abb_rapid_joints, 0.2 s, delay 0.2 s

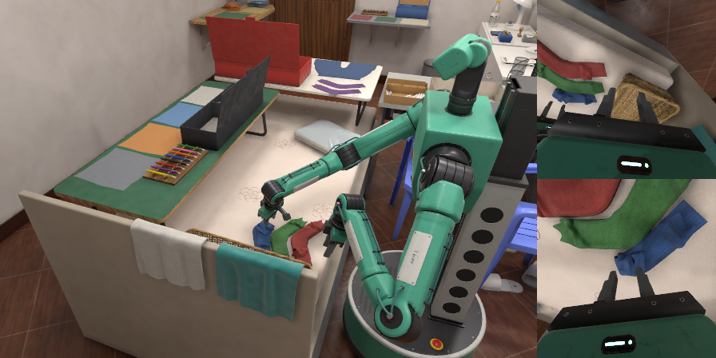R joints 53 -9 -67 52 26 -95 74, 652 63 87, 16 -29 -94, 37 90 -22, 35. L joints 11 52 -37 142 36 -101 72, 374 261 192, 26 5 -97, -23 97 -1, 40. Torso joints 487. Base. Camera 264 1228 1150, 26 -78 -57, -95 -32 0
T_ROB_R: MoveAbsJ [53.0,-9.2,-66.5,51.7,26.2,-95.3,74.4], vmax, fine, tool0;
T_ROB_R: g_MoveTo 34.5;
T_ROB_L: MoveAbsJ [11.5,52.2,-36.6,141.8,35.6,-101.4,71.7], vmax, fine, tool0;
T_ROB_L: g_MoveTo 40.2;
Set_torso [487.4];
Set_base [0.0,0.0,0.0];

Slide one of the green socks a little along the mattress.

T_ROB_R: MoveAbsJ [45.6,2.7,-63.2,73.7,28.3,-99.1,81.0], vmax, fine, tool0;
